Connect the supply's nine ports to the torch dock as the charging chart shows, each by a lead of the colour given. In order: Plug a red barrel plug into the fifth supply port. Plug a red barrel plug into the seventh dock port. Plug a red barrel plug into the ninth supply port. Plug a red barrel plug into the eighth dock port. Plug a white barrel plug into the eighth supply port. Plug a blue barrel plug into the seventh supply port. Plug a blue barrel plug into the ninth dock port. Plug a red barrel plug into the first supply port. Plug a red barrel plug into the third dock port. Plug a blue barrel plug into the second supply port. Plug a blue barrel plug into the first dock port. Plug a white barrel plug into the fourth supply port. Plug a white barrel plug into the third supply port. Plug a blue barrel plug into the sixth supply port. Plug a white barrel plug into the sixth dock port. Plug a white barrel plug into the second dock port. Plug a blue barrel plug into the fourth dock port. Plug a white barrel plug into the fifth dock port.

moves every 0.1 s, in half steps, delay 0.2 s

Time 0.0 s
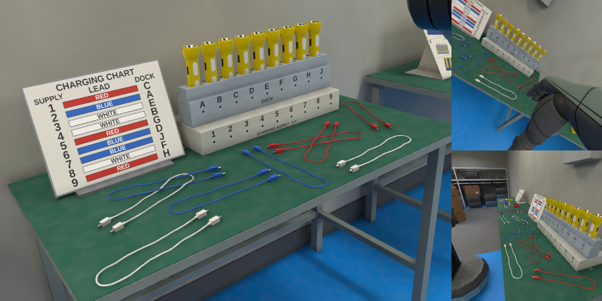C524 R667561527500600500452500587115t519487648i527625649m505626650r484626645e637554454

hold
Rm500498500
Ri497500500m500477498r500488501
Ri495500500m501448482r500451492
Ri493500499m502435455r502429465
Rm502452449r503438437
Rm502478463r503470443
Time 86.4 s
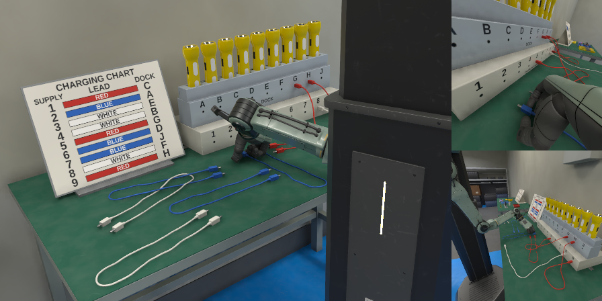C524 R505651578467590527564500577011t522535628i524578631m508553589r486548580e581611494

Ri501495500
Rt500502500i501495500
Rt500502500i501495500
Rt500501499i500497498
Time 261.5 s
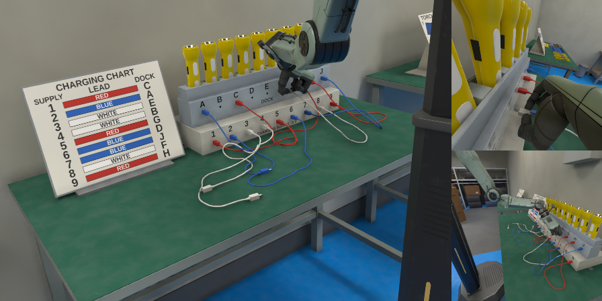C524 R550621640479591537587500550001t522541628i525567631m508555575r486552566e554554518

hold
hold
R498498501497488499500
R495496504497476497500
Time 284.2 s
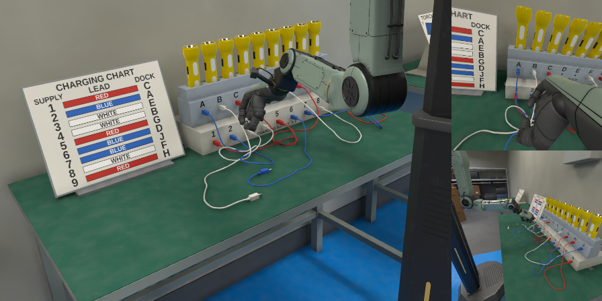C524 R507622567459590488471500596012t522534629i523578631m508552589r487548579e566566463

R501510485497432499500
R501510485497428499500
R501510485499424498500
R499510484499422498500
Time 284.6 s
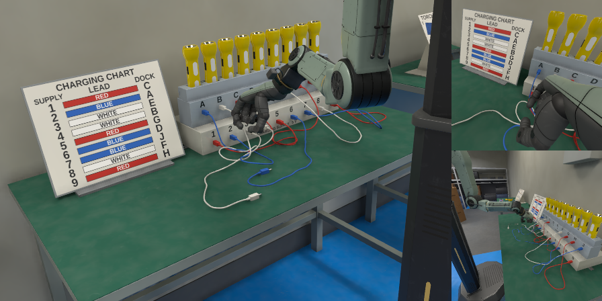C524 R507624563468590471432499573012t522534629i523578631m508552589r487548579e564566476

R499510484497422499500
R499510484497424499500
R499510484499424498500
R499512484499424498500
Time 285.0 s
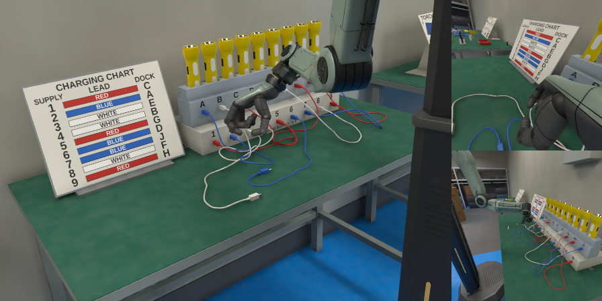C524 R508626559490591459403499523012t522534629i523578631m508552589r487548579e560563496

R498512482499424498500
R498512482499424498500
R500512481501422497500
R500512481501422497500
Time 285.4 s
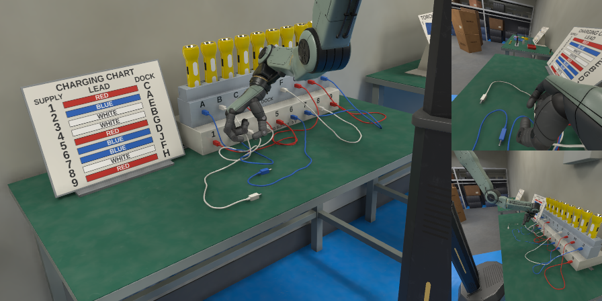C524 R509629555513591460406499466012t522534629i523578631m508552589r487548579e552556513

R500512481501424497500
R500512481501424497500
R500514481501424497500
R501516483501424497500
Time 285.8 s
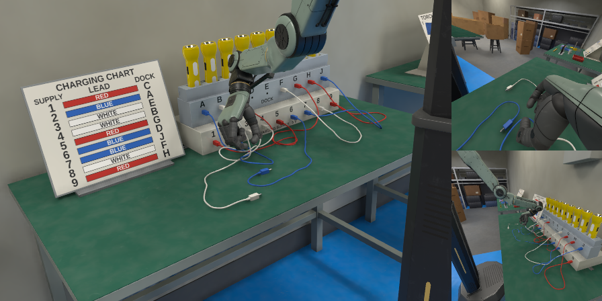C524 R510632552533591475440499420012t522534629i523578631m508552589r487548579e540549522

R501516483501422497500
R501518483501424497500
R501520485501426497500
R504520486501432497500
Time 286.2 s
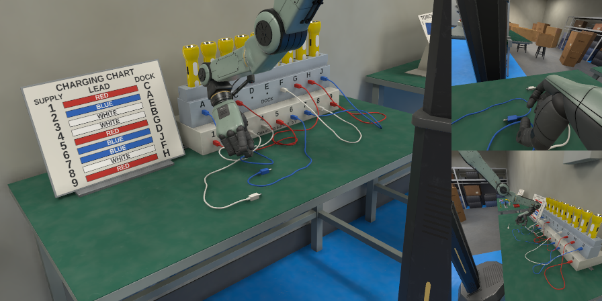C524 R510635549541591498495500400012t522534629i523578631m508552589r487548579e529546519

R503520489501442497500
R502522493502460499500
R501524496502480499500
R501516497
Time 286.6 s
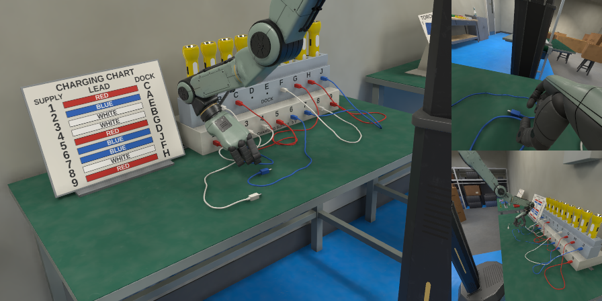C524 R511639547538591516540499408012t522534629i523578631m508552589r487548579e525550509

R500506500502498499500
hold
hold
R510500499503504501500
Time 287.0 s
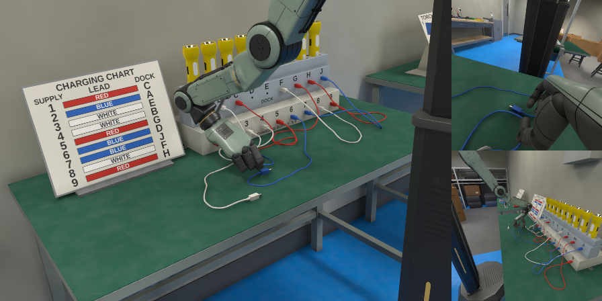C524 R511643546536591522552500415012t522534629i523578631m508552589r487548579e525551507

R523506499503508503500
R532514496506514504500
R534520495508518504500
R524524496507512502500
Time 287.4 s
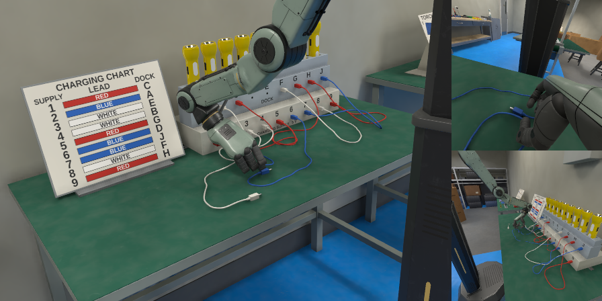C524 R513644546536591522550502413012t522534629i523578631m508552589r487548579e528553505

R511526496t500501500i500499500
R506518492497500499500t500501499i500498499
R505506488493500498500t501503498i501496498m500500498r500501498
R508500485492500496500t501501500i500500501m499500501r500500501
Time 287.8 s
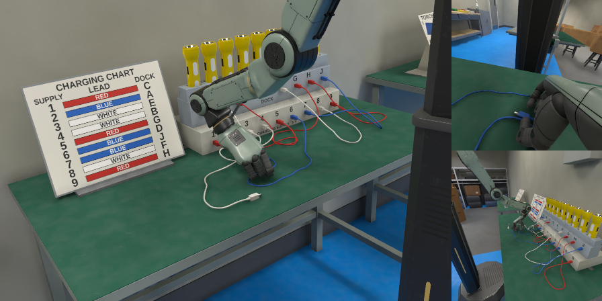C524 R518649545536590523542507410012t522534629i523578631m508552589r487548579e532555504

R510500484492500496500i500501501r500500501
R505502490
R501506497
hold
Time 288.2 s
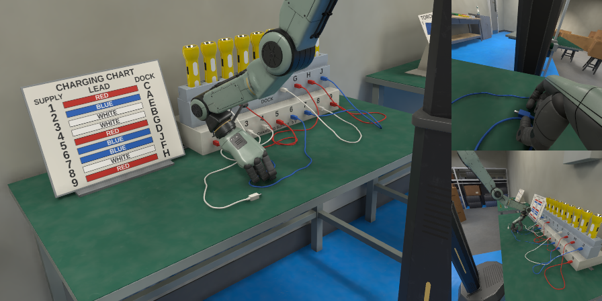C524 R520650542538591519542501409010t523535629i524577631m508552589r487548580e531554505

Rt499500500
Rt499501500i500498500
Rt499504500i500495500
hold
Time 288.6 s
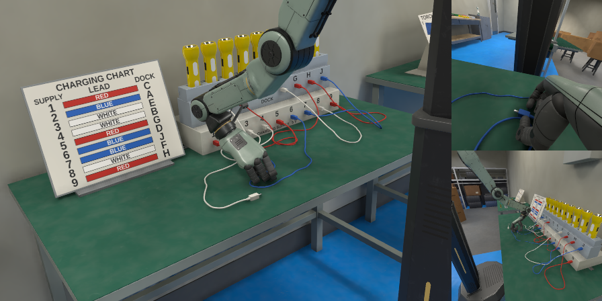C524 R520650542538591518542500409010t523536628i524577631m507552590r487548580e531554505

Rt499499501i501495500
Ri501495500
Ri501495500
Rt499499500i500495500
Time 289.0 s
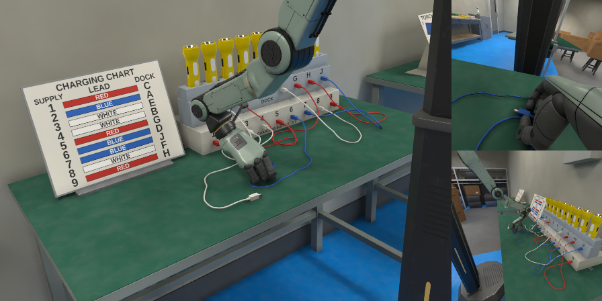C524 R520650542538591518542500409007t523537628i524573631m507552590r487548580e531554505

Ri500495500
Ri500495499
Ri501495499
Rt499503500i501496498
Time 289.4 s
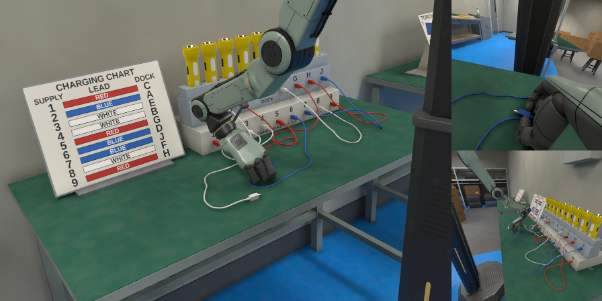C524 R520650542538591518542500409005t523535628i525568631m507552590r487548580e531554505

Rt500511496i502490494m500500497r500500497
Rt501519492i503483489m501500496r500500496
R501504497t501522490i504480487
Ri504480486m500500496r500500496
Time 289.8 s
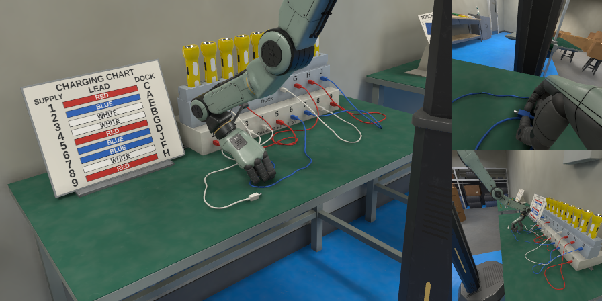C524 R520650542538591518542501409003t523537628i525564631m507552589r487548579e531554505

Rt501522490i504479486m500500496
Rm500500496r500500497
Rt501522489i504479485m500500496r500501497
hold
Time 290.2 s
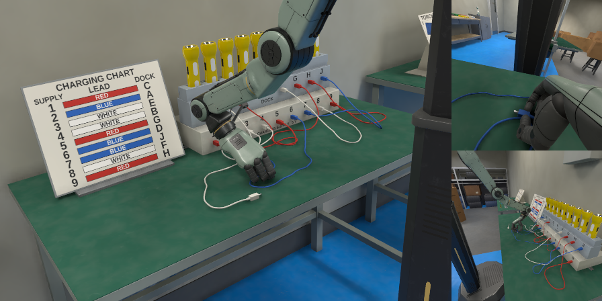C524 R520650542538591518542501409001t523538628i525564631m508552584r487548574e531554505

Rm500500497r500500497
R501502497t501518492i503486489m500500501r500499501
R500500500t500512497i501496496m500500506r500499505
Rt499503500i499508499m500500507r500500508
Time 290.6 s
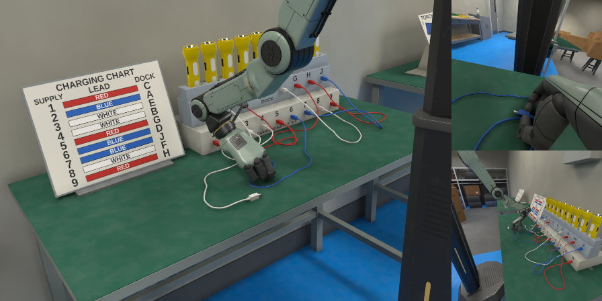C524 R520650542538591518542501409001t523538629i525564632m508552579r487549571e531554505

Rt499498500i499512499m500500503r500500507
Rt499496500i498513499m500500503
Rm500500504
Rt498497500i499502500
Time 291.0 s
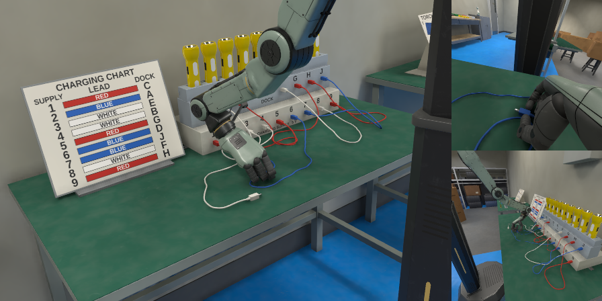C524 R520650542538591518542500409005t523538629i524573631m508552585r487548579e530554506

R500500500i500498500
R503500495
R505502490
R506502487t500501500
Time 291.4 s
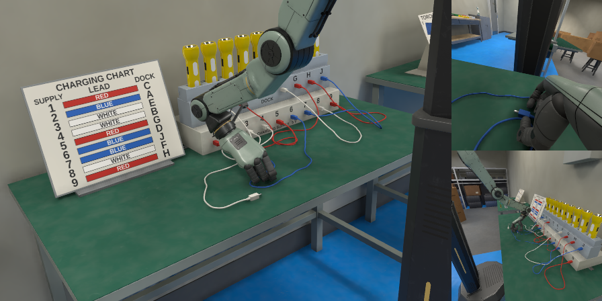C524 R520650542538591518542500409011t522535629i523578631m508552589r487548579e531554505

R508502487t500502500
Rt500503499
Rt501503499
Rt501504499
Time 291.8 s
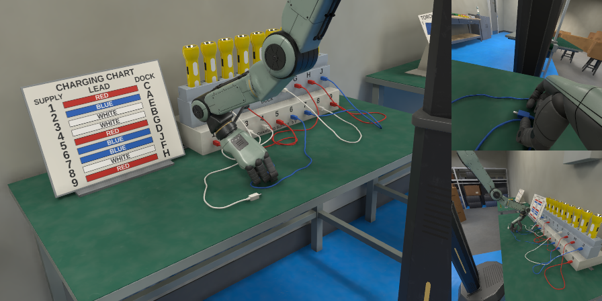C524 R521650540538591518542501409012t522534629i523577630m508552589r487548579e533556503

Rt500501499i500497500
R503504495t500503499i500498499
Rt501510497i502492497m500500498r500500498
Rt500501500i500498500m500500501r500500501
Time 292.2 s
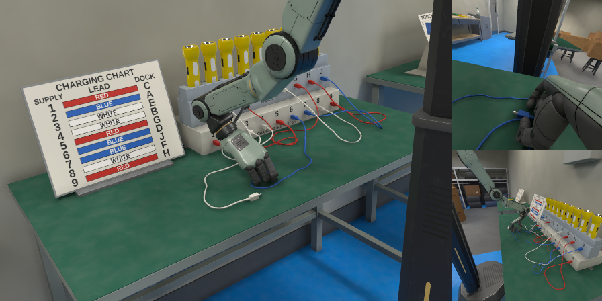C524 R521650540538591518542500409011t522534629i524576631m508552589r487548579e533556503

Rt500505498i501496499m500500499r500500499
R500500500t500510496i501491496m500500497r500501497
Rt500500501i500501501m500500501r500500501
Rt500499501i500501501m500500502r500500501
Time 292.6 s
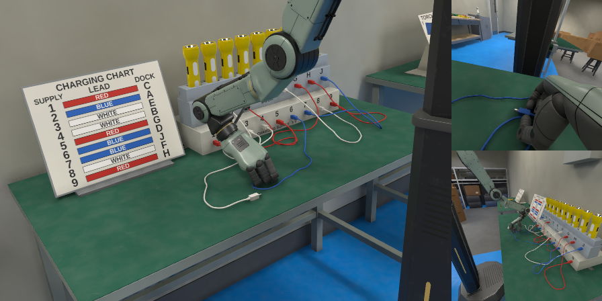C524 R521651539538591518542500409005t523538627i524572630m508552589r487548579e533556503

Rt500503499i501496499m499500500r500499500
Rt501511496i502488495m500500496r500500496
Rt502519491i503482491
Rt502520490i503482490m500500496r500500496
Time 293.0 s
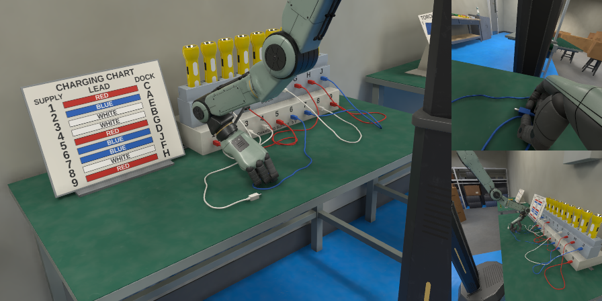C524 R521651539538591518542500409002t523540628i525569629m508552588r487548578e533556503

Rt502520490i503482489m500500496r500500497
Rt502520490i503481489m500500496r500500497
Rm500500496r500501497
Rm500500496r500501497
